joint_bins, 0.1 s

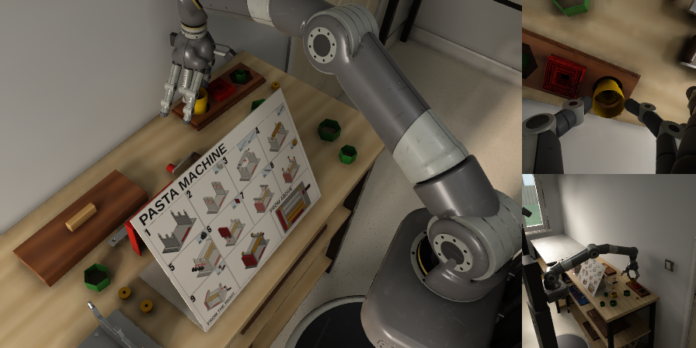R joints 23 61 13 49 -35 86 -136, 767 -208 83, 0 4 -100, -14 99 4, 49, tips 0 -38 176, 30 115 164, 0 34 178, -30 120 162. Torso joints 753. Base. Camera 199 518 915, 27 -55 -79, -86 -50 5

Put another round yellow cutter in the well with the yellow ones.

128 129 128 128 128 127 129 58 128 128 128 128 128 128 128 128 128 128 128 128 128 128 128 128
